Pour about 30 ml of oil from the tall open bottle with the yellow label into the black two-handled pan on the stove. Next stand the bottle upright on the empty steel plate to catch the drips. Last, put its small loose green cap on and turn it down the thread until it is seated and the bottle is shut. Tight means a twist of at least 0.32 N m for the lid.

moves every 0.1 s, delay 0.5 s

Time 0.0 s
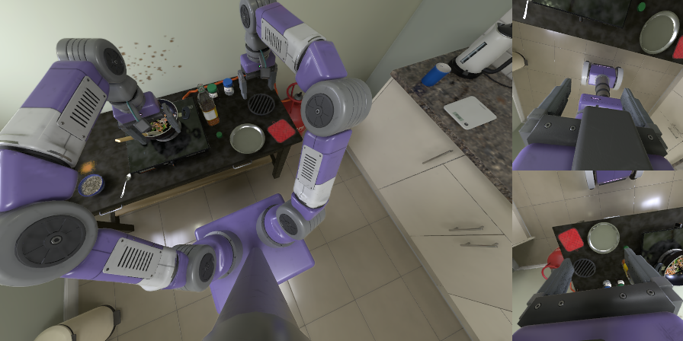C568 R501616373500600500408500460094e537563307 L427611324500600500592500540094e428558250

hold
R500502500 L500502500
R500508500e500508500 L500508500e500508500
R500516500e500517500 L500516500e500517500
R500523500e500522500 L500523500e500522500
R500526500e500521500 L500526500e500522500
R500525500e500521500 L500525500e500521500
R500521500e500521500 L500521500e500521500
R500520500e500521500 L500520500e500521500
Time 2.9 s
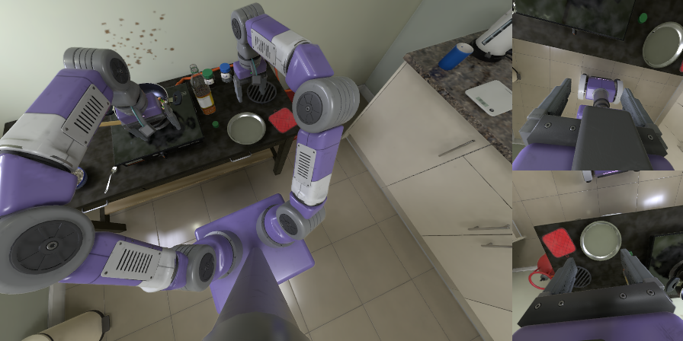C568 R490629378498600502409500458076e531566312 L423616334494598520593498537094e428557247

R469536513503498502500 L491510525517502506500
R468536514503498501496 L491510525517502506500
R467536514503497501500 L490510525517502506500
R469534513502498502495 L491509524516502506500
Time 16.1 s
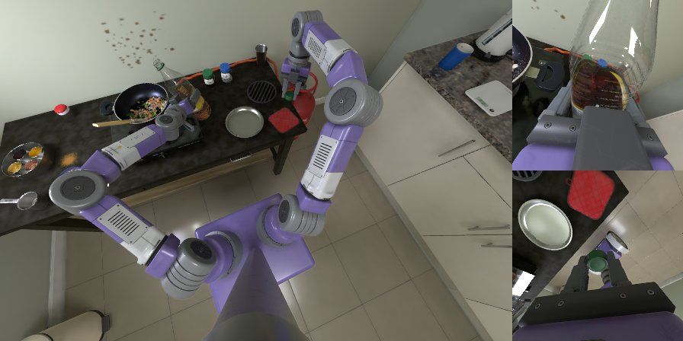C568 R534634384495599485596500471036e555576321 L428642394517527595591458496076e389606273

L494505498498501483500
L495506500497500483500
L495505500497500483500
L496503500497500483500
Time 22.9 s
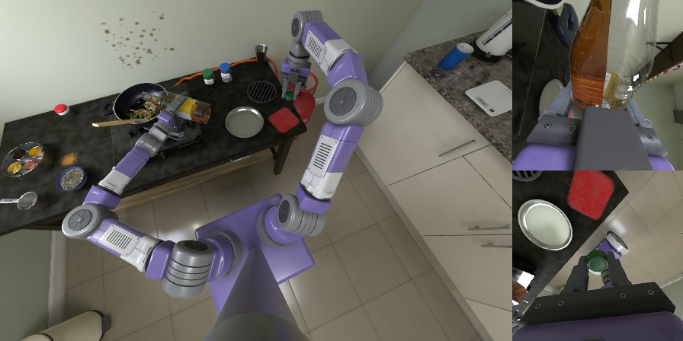C568 R534634384495599485596500471036e555576320 L424644385544507590526404495076e378631261

L496501500502500509500
L497500500502500506500
L498499500501500503500
L499498500500500501500
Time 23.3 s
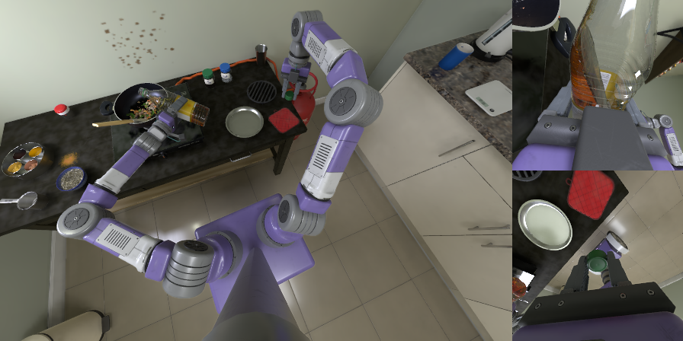C568 R534634384495599485596500471036e555576320 L422645386542512590544411491076e378627261

hold
hold
hold
hold
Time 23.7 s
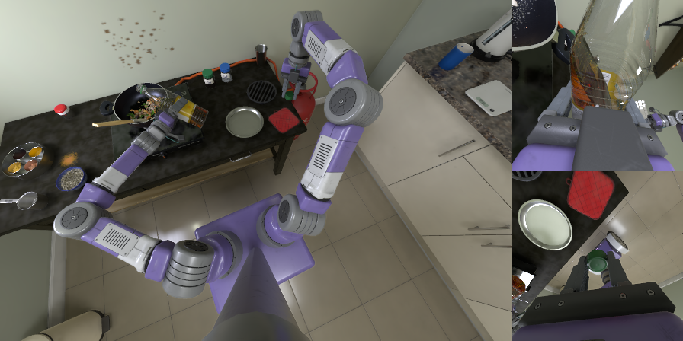C568 R534634384495599485596500471036e555576320 L421646386541513590551415489076e378625261

hold
R500498499 L500497499
R500493499e501494501 L500492499e500495500
R500485500e501486501 L500484500e500487500
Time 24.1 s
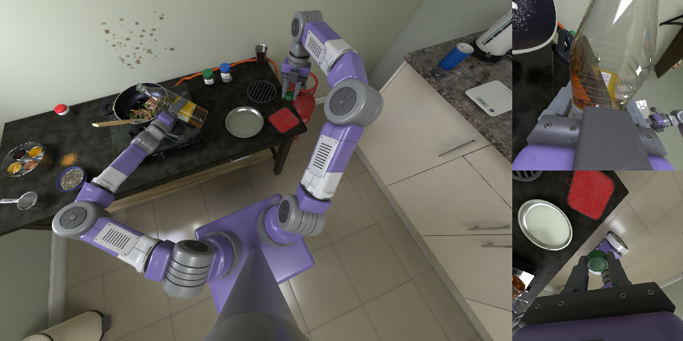C568 R534634384495599485596500471036e555576320 L420646386541514590552415490076e379625262

R500479500e500481501 L501477500e500479500
R500476499e499480500 L501474499e500476500
R500478499e500481500 L500477499e500478499
R501480500e500481501 L500479500e500481500
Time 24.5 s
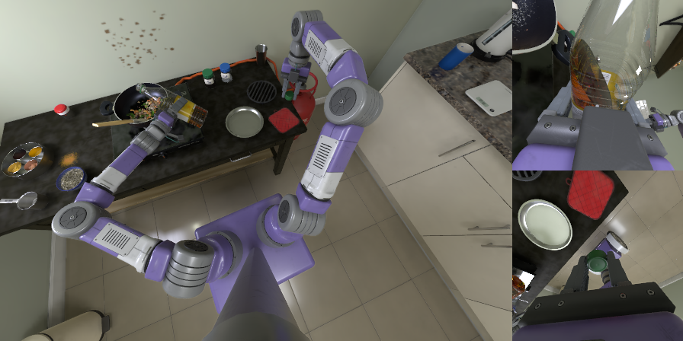C568 R534633384495599485596500471036e555576320 L420646386541514590552415490076e378625261

R501480500e500481501 L500479500e500481500
R500480500e500481500 L500479500e500480500
R500482499e500481500 L500480499e500481500
R500482499e500481500 L500480499e500482500
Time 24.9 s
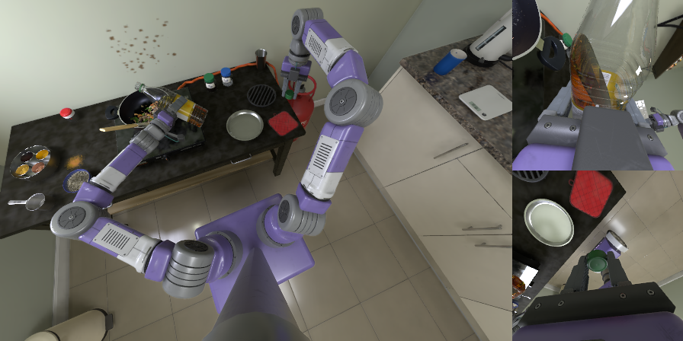C568 R534632384495599485596500471036e555577320 L420644386541514590552415490076e379625261

R500481500e500481500 L500480500e500482500
R500481500e500481501 L500481500e500483500
R500486499e501481501 L500485499e499487500
Re501488500 L500492499
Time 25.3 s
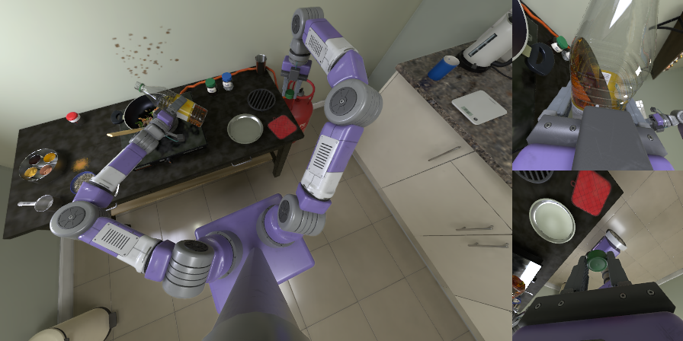C568 R534632384495599485596500471036e555578320 L420644386541514590552415490076e379624261

hold
hold
hold
hold
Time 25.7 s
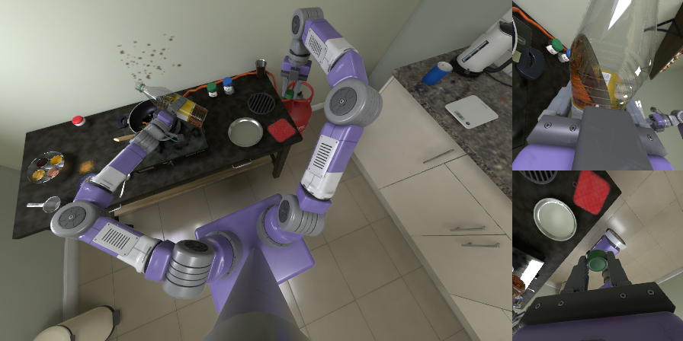C568 R534633384495599485596500471036e555577320 L420645386541514590552415490076e378625261

hold
hold
hold
hold
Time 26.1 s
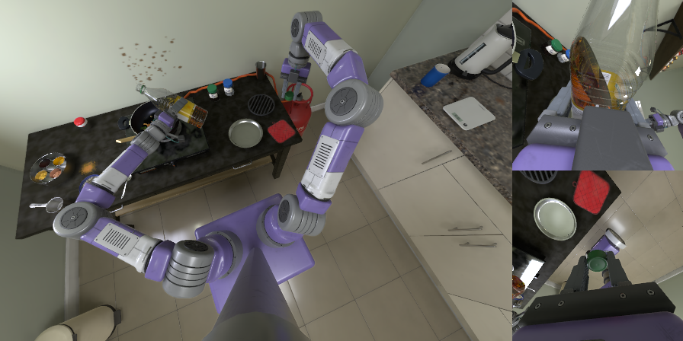C568 R534634384495599485596500471036e556577320 L420646386541514590552415490076e378625261

hold
hold
hold
Le501496502
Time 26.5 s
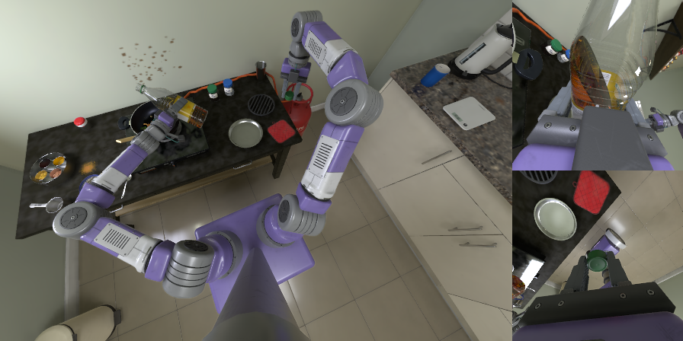C568 R534634384495599485596500471036e556577320 L420646386541514590552415490076e378625261

hold
Le501492500
Le502490502
Le503487503
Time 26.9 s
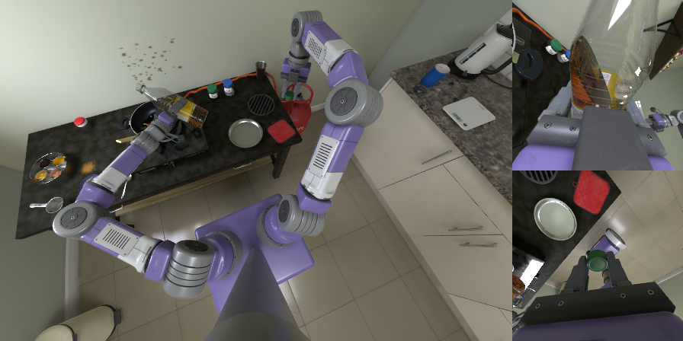C568 R534634384495599485596500471036e556577320 L420646386541514590552415490076e378625261

Le504484503
L501498500e506479505
L501499499500500500500e508476506
Le511472508
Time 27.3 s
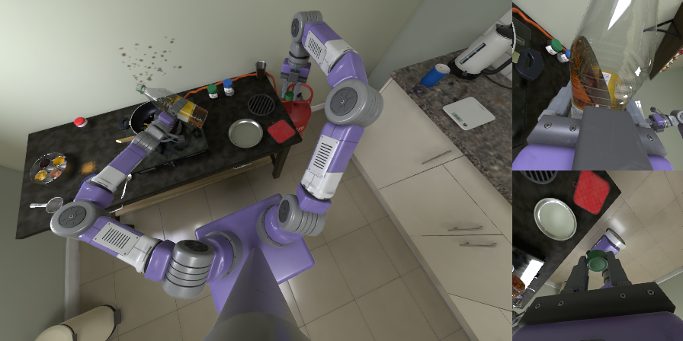C568 R534634384495599485596500471036e556577320 L420646386541514590552415490076e379622262

L501499500500500500500e511476508
L504498500501500502500e506489505
L509501500501500504500
L515503502501500506500
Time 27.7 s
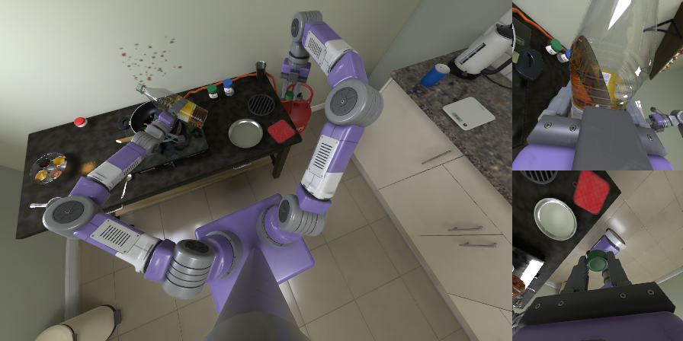C568 R534634384495599485596500471036e556577320 L421646386541514590552415489076e381614264

L521506504502501508500
L528509505503501511500
L532511505503500513500
L535512506503500515500
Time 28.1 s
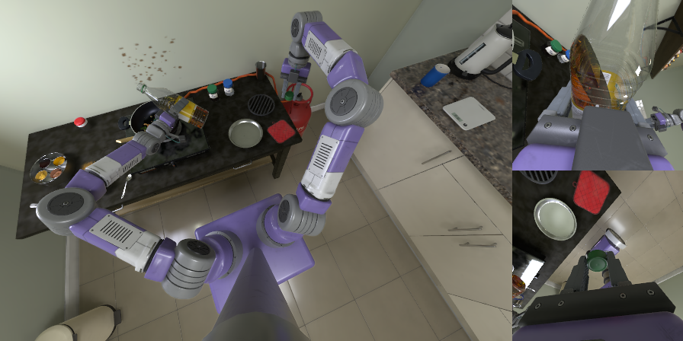C568 R534634384495599485596500471036e556577320 L422647386540514590555417489076e384608266

L537513507503500517500
L537513507504500517500
L537514507504500517500
L536514507503500517500
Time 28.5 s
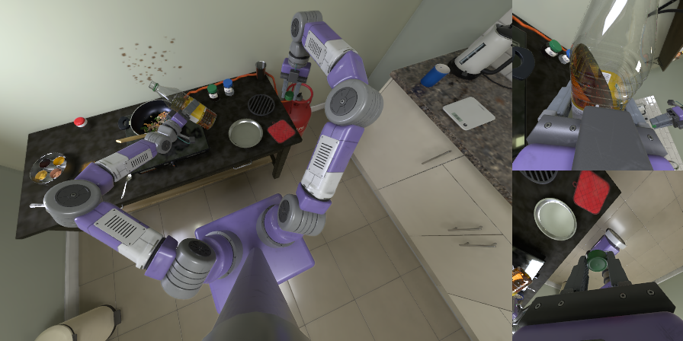C568 R534634384495599485596500471036e556577320 L434651389538517591568428485076e390604273

L537513507503500517500
L537513506503500517500
L537513506503500517500
L536514507503500516500
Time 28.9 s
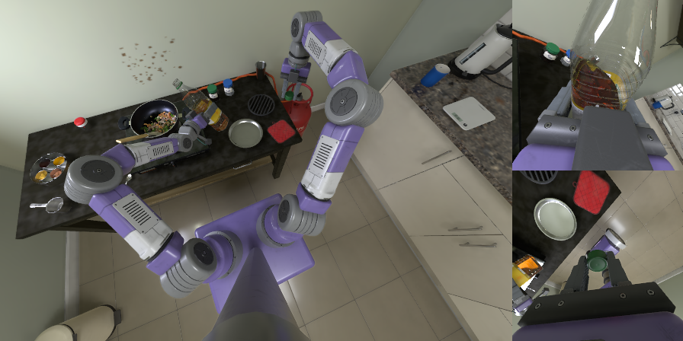C568 R534634384495599485596500471036e556577320 L452658392532522592586453482076e406597286

L534517507503500514500
L530521506503500512500
L526526506502500510500
L522531505501500507500
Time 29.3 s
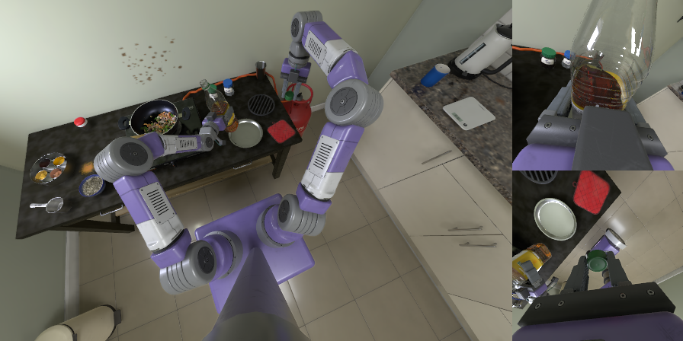C568 R534634384495599485596500471036e556577320 L468665396525525593596479480076e424595297

L517534504501500504500
L512535503501501502500
L508534503
L506530502500500500500
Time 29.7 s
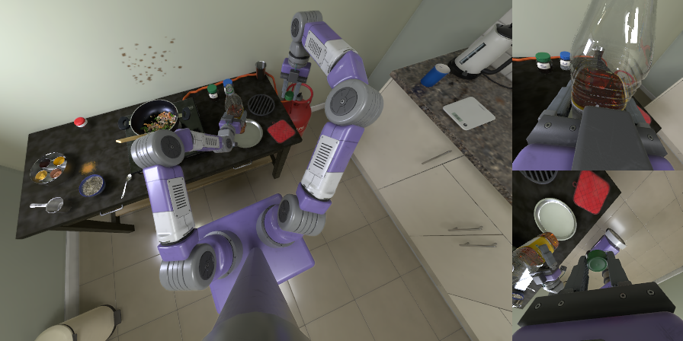C568 R534634384495599485596500471036e556577320 L479674398521526594598495480076e440600305

L504525501
L502518500
L501513500
L500508499
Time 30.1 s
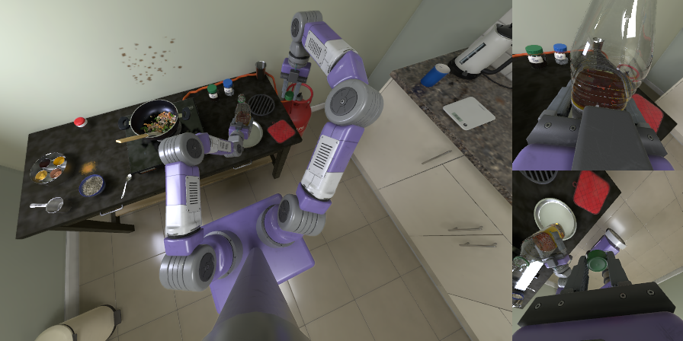C568 R534634384495599485596500471036e556577320 L486692400520525595598500479076e446614311

L500505499
L500502499
L500501500
hold
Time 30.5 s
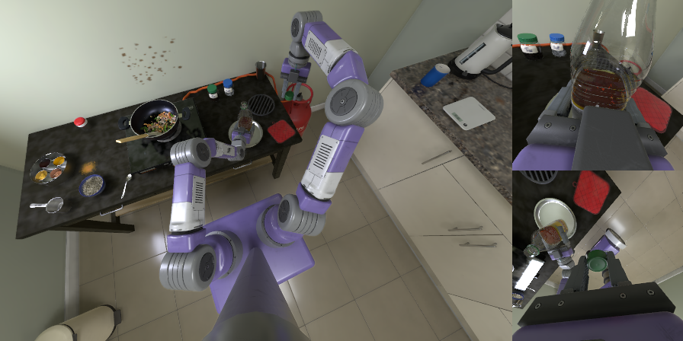C568 R534634384495599485596500471036e556577320 L487700401520525595598500479076e449622312

hold
L500499499
L500499499500500501500
hold
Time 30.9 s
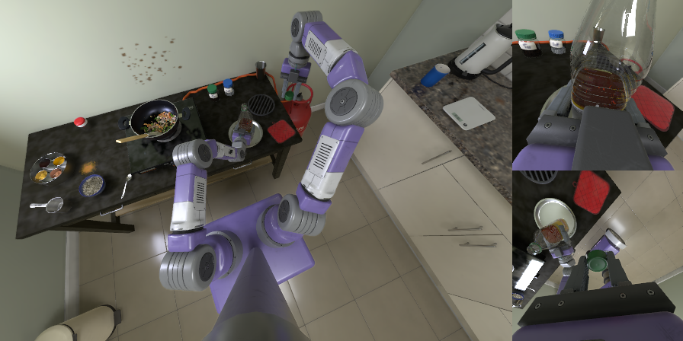C568 R534634384495599485596500471036e556577320 L487701401520525595598500479076e449624313

hold
hold
hold
hold
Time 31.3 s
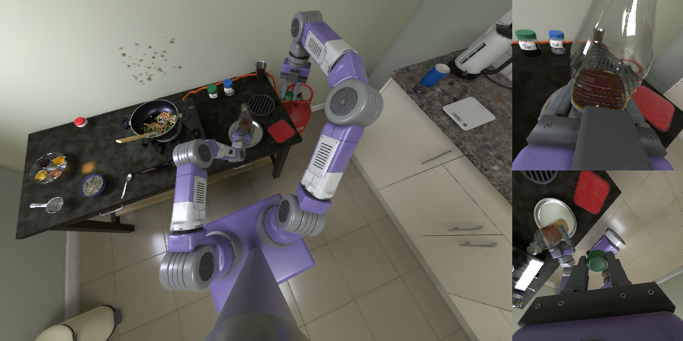C568 R534634384495599485596500471036e556577320 L487701401520525595598501479076e449624313

hold
hold
hold
hold
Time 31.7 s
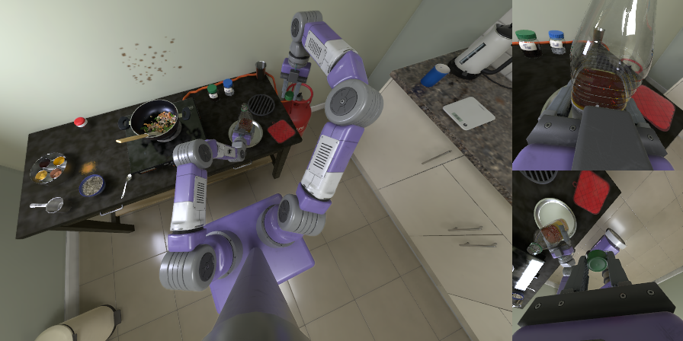C568 R534634384495599485596500471036e556577320 L487701401520525595598501479076e449624313

hold
hold
hold
hold
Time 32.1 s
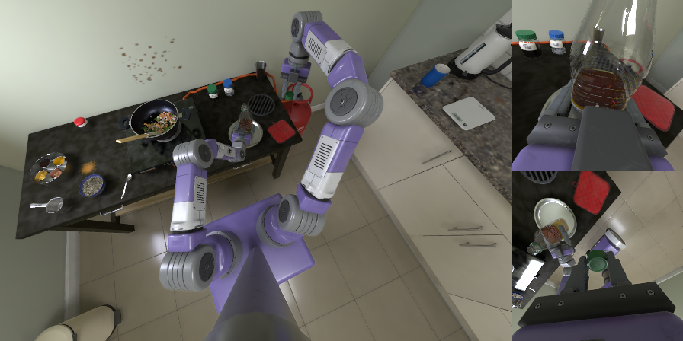C568 R534634384495599485596500471036e556577320 L487701401520525595598501479076e449624313

hold
hold
hold
hold
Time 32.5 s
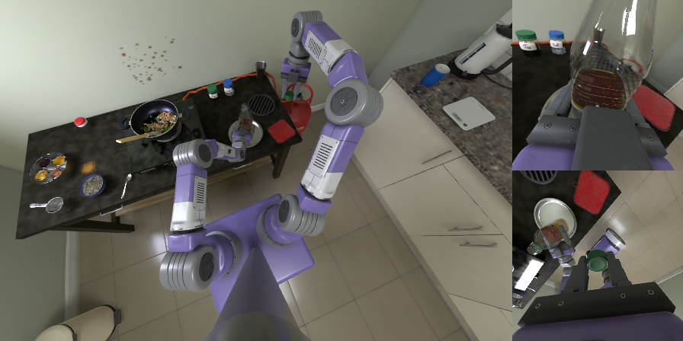C568 R534634384495599485596500471036e556577320 L487701401520525595598501479076e449624313

hold
hold
hold
hold
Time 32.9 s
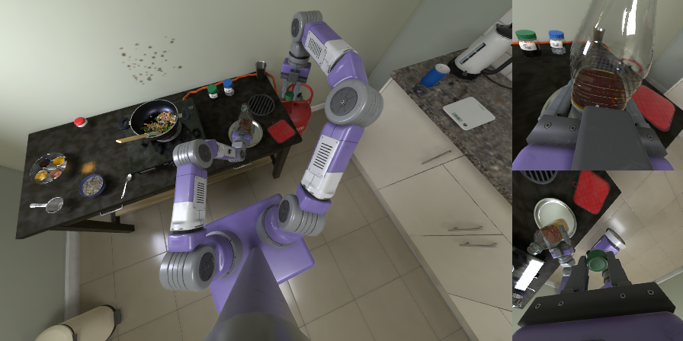C568 R534634384495599485596500471036e556577320 L487701401520525595598501479076e449624313

hold
hold
R495501501
R489503503 L500500500
